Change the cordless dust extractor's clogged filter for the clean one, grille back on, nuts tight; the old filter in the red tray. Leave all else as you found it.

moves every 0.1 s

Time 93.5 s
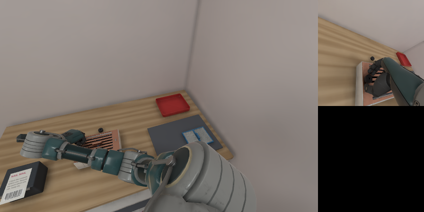C544 R406653338500600500521500598034t515523624i524571625m506571625r490540566l478539560e481625303 E436544

hold
R501500499500499500500t500504500i500496500m500497500
R501499500500498500500t500505500i500495500m500496500
R501499500500498500500i500495500
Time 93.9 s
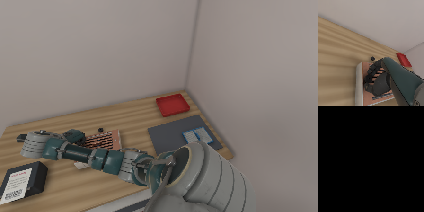C544 R406653339500600500520500598029t515525624i524568625m506569625r490540566l478539560e481625303 E436544

R500499499500498500500t500504500i500495500m500496500
R500500499500498500500t500504500i500495500m500496500
R501499499500497500500t500504500i500495500m500496500
R501499499500494500500t500499500i500495500m500496500
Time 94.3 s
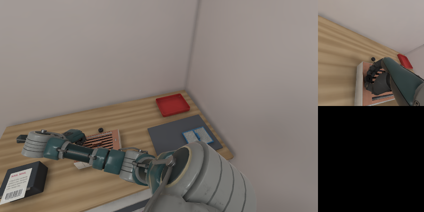C544 R406653339500600500516500599021t515528625i524563626m506565625r490540566l478539560e482625303 E436544

R501500499500489500500t500503499i500498499m500499500
R501500500500472500500t500509498i499497499m500498499r500500498l501501498
R500501500500455500500t500516496i499495498m500496498r500500497
R501501500500446500500i499494498l501500497
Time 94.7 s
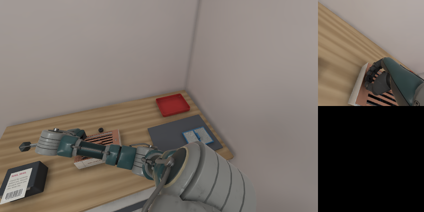C544 R406653339500600500480500598019t516529624i524562625m506564625r490540564l479540558e492626308 E436544

R501501501499444500500t500516496i499493498m500495498r500500497l500500497e546490535
R501501501499444500500t500515496r500500497
R501501501499444500500l500500498
R501502501500443500500r500500497l501501498
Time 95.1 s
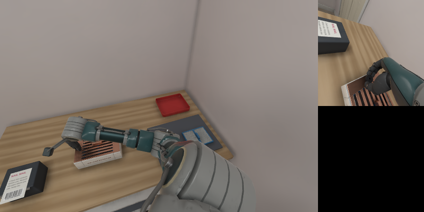C544 R405653338501600500412501547018t516529624i524562625m507563624r490540561l479539555e507620322 E436544

R501502501499443500500l501501498
R501501501499446500500
R500501501499448501500t499515495r500501497l500500498e493468526
R500501501499448501500e483468522
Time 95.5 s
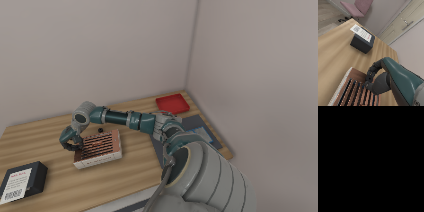C544 R405653338501600500403501474018t517529624i524562625m507563624r491541558l479540552e508609333 E436544

R500501502499449500500
R500501501499448500500t498514496r499501499l500501499
R500501501499445500500
R500501500499443500500
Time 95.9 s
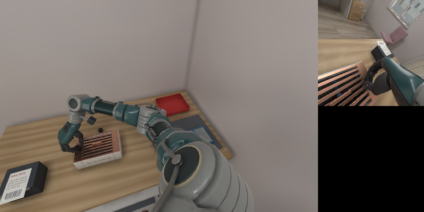C544 R405653339500600500446500416018t517530624i524563625m507564624r490542556l479541551e494601335 E436544

R500500500500443500500t497513496m499494498r500502499l500501500
R500500499500444500500
R500500499500444500500
R500499499500457499500
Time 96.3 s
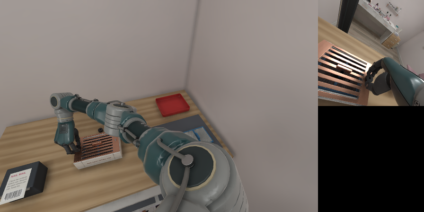C544 R405653339499600500511500401018t516531624i524563625m506564625r490543556l478542551e470592328 E436544

R500499498500478499500
hold
hold
Rt498512497
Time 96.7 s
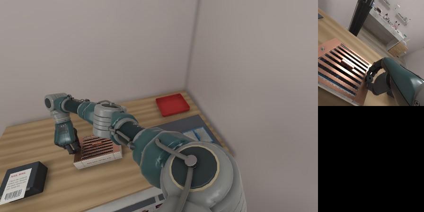C544 R406653339500600499530499405018t516531624i524563626m506564625r490543556l478542551e463588324 E436544

R500499499501501500500t499506499i499496499m500497499
R500499499501503500500t501500500i500501500m500499500
R500499499500506500500t500499500m500501500
R500499499500511500500t500498500i500501500m500501500
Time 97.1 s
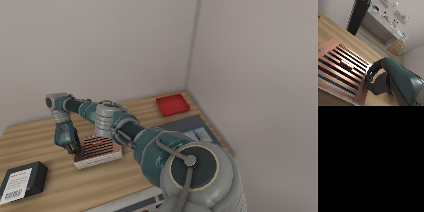C544 R406653339500600500527500404021t516530624i524565626m506566625r490543556l478542551e464589324 E436544

R500500499501527500500t500498500i500502500m500502500
R501500499501545500500t500496500i500503500m500503500e551523524
R502499499501555500500t500495500i499506499m500505500r500499502l500500502
R502498499500557501500t499495500i499506499m500503500r500498506l501498505
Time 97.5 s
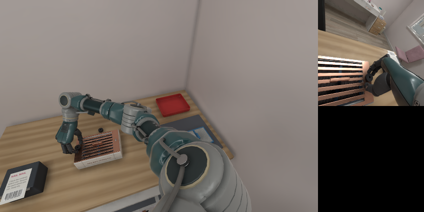C544 R406653339501600501465501406030t516525624i524570625m506570625r490543557l478542552e482597332 E436544

R501499498500557501500i499503499r500498504l501497505
R501499498500557501500r500498506l501498505
R500499498501556501500i500499500r500499505l500500503
R500500497501555501500l500500502e536524490
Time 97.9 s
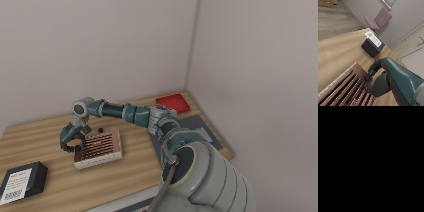C544 R406653339501600501409501458034t515523624i523572625m506571625r490540564l479540558e504603336 E436544

R500500497500554501500l500500502e523537476
R501500498500555501500r500500501e513537472
R501499500501556500500
R500499499501557500500
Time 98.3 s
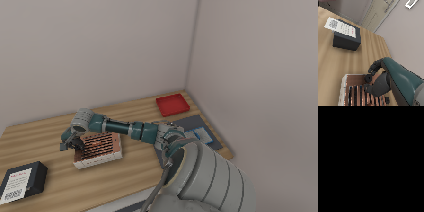C544 R406653339500600499406500533034t515523624i524572625m506571625r490540566l479539559e511616327 E436544

R500500498501557500500
R500500498501557500500
R500499498501558499500
R500499497501558499500
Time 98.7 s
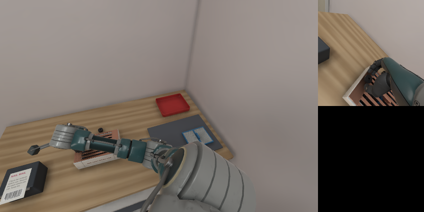C544 R406653339499600499458501591034t515523624i524572625m506571625r490540566l479539559e500625314 E436544

R500499496501557499500
R500499497501555499500
R500499497501539498500
R500499497501518498500
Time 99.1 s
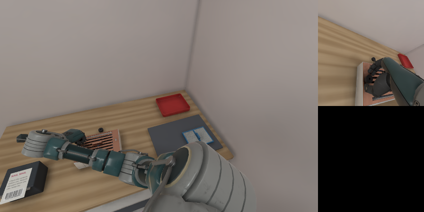C544 R406653339499600500517500599034t515523624i524572625m506571625r490540566l479539559e482626302 E436544

hold
R501499498
hold
hold
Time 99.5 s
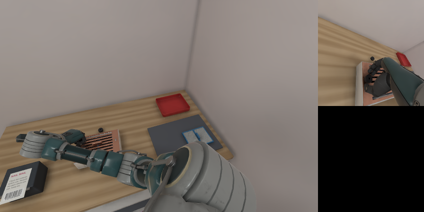C544 R406653338500600500521500598034t515523624i524572625m506571625r490540566l479539559e481625301 E436544

R500500499500499500500t500504500i500497500m500496500
R501500500500498500500i500496500m500495500
R502500500500498500500t500504500m500495500
R501499499t500504500i500496500m500495500
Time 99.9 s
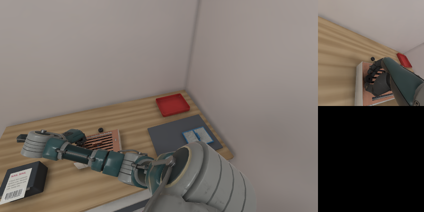C544 R406653339500600500518500598026t515526624i524568625m506566625r490540566l479539559e481625301 E436544

R500499498500498500500i500496500m500495500
R500499499500497500500t500499500m500495500
R501500499500494500500i500496500m500499500
R501500499500489500500
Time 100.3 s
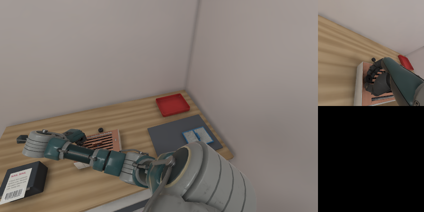C544 R406653339500600500514500599023t515526624i524564625m506563626r490540566l479539559e482626302 E436544

R501500499500472500500i500496500
R500501500499456500500t500504499i500499500m500497499e540501526
R501501500499446500500t501510498i499497499m500494498r500500498l500500498
R501500499499444500500t501515496i499495498m500492497r500500497
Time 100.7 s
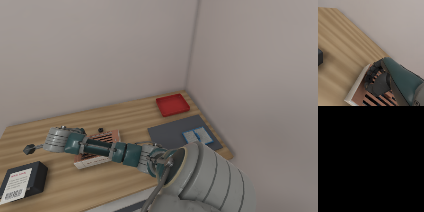C544 R406653339500600500453501588020t517527624i523563625m506562625r490540565l478539558e496626310 E436544

R500500499500444500500l501500497
R500500500500444500500t498514496i499494498m500493497r500500497
R500500500499444500500t498513497r500500497l501501498
R500500500498444500500l500500498
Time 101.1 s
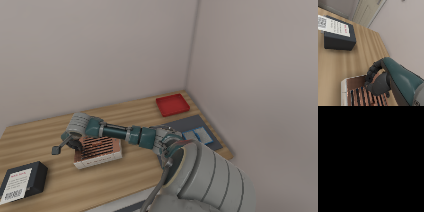C544 R405653338501600500404501529019t517528624i523562625m506562625r490540561l479540556e509619323 E436544

R501500500498445500500r500500497l500500498
R501500500499446501500
R501500500499446501500r500501497l500501498
R501500500499446500500
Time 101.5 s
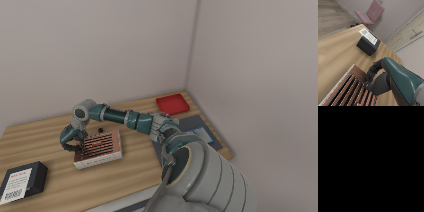C544 R405653338500600501407500464019t517529624i523563625m506562625r490540559l479540554e506609332 E436544

R501500500499445500500
R501500500499444500500t497512496m499492497r499501498l500501498
R501500499499443499500
R501499499499443499500
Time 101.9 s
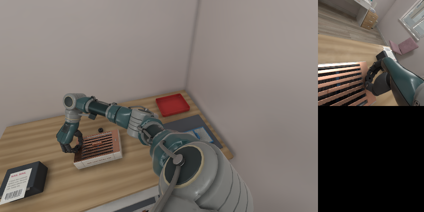C544 R405653339499600500458500409019t517529624i523563625m506562625r490542556l478541551e487602331 E436544

R500499499500444499500t497512497r500502499
R500499499500445499500
R501498499500461499500
R501498499500482499500
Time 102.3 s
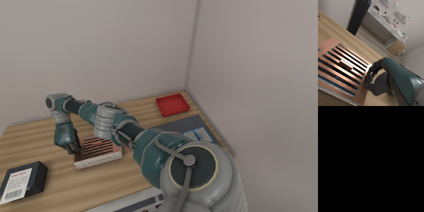C544 R406654339499600499529500404019t517529624i523563625m506563625r490543556l478542551e464590324 E436544

hold
Rt496511497m500491497
Rt497509497i500494498m500492497
R501498499501501499500t499504499i500498499m500496499
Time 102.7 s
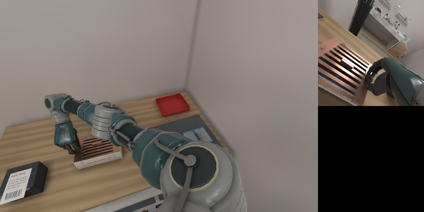C544 R405654339499600499531500405019t516530624i524563625m506563626r490543556l478542551e463589323 E436544

R501498500501502499500t501500500i500501500m500500499
R501498500501505499500t501499500m500501500
R501498499500509500500t500498500i499501500m500501500
R501499499500525500500t500497500i499501500m500501500
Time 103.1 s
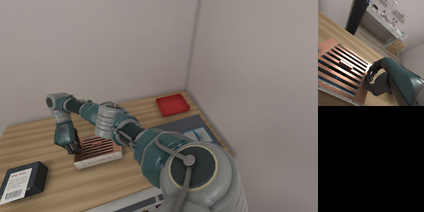C544 R406653339500600500521500402023t516528624i524566625m506566626r490543556l478542551e465590324 E436544

R501500499501543500500t500495500i500504500m500504499
R502500500501554500500t499495500i500505500m500506499r500499502l500499501
R503499499500557500500i500505500m500505500r500498506l501498505e562529516
R502498498500557500500i500502500r500498504l500498504
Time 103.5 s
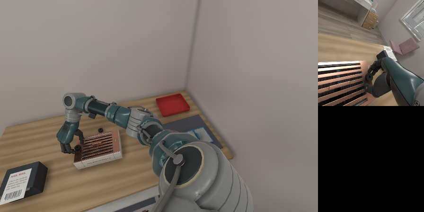C544 R406653339500600500451500413034t516523624i524572625m506571625r490542559l478540554e486602331 E436544

R501499498500557500500r500498507
R500499498500557501500i500499500l501499503
R500500498501556501500r500499505l501499503e540517495
R500499498501554501500r500500502
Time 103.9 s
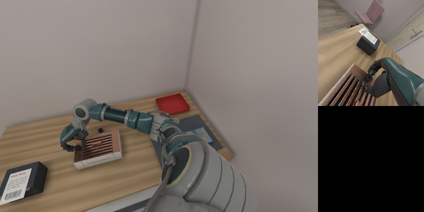C544 R406653339501600500404501473034t515523624i524572625m506572626r490540565l479538558e506609332 E436544

R500499498501553501500r500500501l500500502e518519486
R500499499500553501500
R500500498500555500500
R500499498501557500500
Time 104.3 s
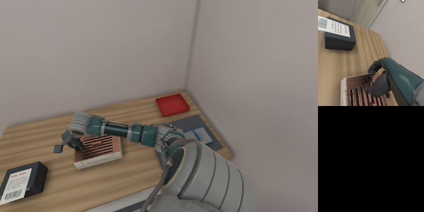C544 R406653339500600499411500546034t515523624i524572625m506572626r490540566l479539559e510617325 E436544

R500499497501557500500
R500499497501557500500
R500499498501557499500
R500499497501558499500
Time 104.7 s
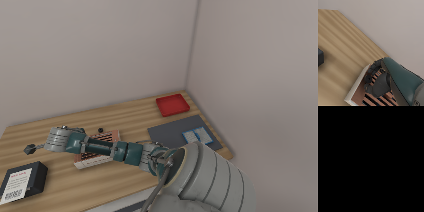C544 R406653339499600500461500592034t515523624i524572625m506572626r490540566l479539559e497626311 E436544

R500499497500558499500
R500499496500545499500
R501499497500524498500
hold
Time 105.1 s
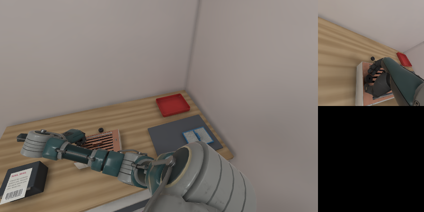C544 R406653339500600500521500598034t515523624i524571625m506572626r490540566l479539559e481625301 E436544

R501500498
hold
R500499498500499500500t500504501i500495500m500495500
R500499499500498500500
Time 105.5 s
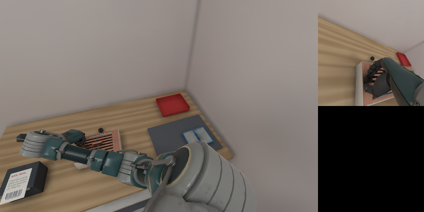C544 R406653339500600500520500598030t515524624i524569626m506570626r490540566l479539559e481625301 E436544

R501500500500498500500i500495500m500494500
R501500499500498500500t500505500i500495500m500494500
R501499499501498500500t499506500i500495500m500494500
R500499499501498500500t499503500i500495500m500494500
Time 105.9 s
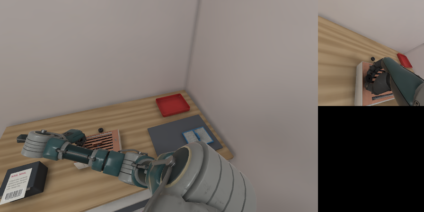C544 R406653339500600500518500598021t515528625i524564626m506563626r490540566l479539559e482625302 E436544

R500500499500496500500t500500499i500499500m500494500
R501500499500493500500t500507498i500497499m500498499
R501500499500481500500t501514496i499495498m500496497r500501498l500501498
R500501499500463500500t501516496i499493498m500496497r500500497l501500497e534503522
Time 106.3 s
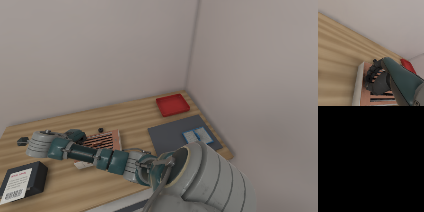C544 R406653339500600500499500600019t515529624i524563626m506562625r490540565l478539558e485626303 E436544

R500501500499449500500t501512497i499494498m500496498l501501497
R501501501499444500500t501513497m500495498r500500497l501501498
R500501500499444500500t501515496i499493498r500500497l501501498
R500501500500444500500t501516496m500495498l500500498e538480536
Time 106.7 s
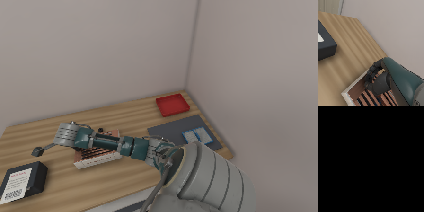C544 R406653339501600500429501571018t516529625i524563625m506561625r490540561l479540555e502624316 E436544

R500502500499444500500r500500497l500500498
R501502500499443500500l500500498
R501502500499444500500t500516496i499492498r500501497l500501498
R500502499499445500500e497470526
